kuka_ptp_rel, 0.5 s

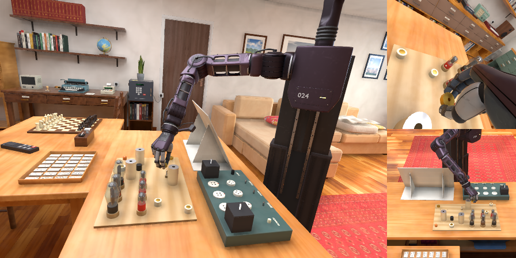R joints 82 83 -125 94 57 -12 34, 425 -440 908, -1 1 -100, 100 8 -1, 17, tips 13 23 104, 20 53 105, 5 53 105, -9 35 47, -18 35 43. Torso joints 783. Base. Camera 1006 -31 1259, -85 -44 -28, -48 87 8

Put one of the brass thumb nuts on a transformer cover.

PTP_REL {A1 -5.21, A2 -4.73, A3 9.61, A4 -1.05, A5 43.92, A6 -4.67, A7 -57.02}
GRIP(2.6)
SET_thumb({thumb_x 0.0, thumb_y 1.2, thumb_z 0.0})
SET_ring({ring_x -0.2, ring_y 1.2, ring_z -0.1})
